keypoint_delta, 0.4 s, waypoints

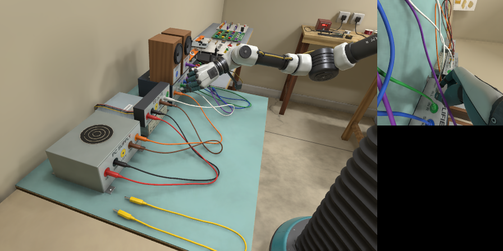R 14 408 801, -80 56 23, -32 -7 -94, 0, tips 14 38 125, 17 58 126, 7 45 63, -10 43 56, -22 41 51. Base. Camera 464, 4 59 81, 100 -6 0

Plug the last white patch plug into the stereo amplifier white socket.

R497499501499501501499501501t503519493i503481492m500500500r500500500l501499500 B500500500
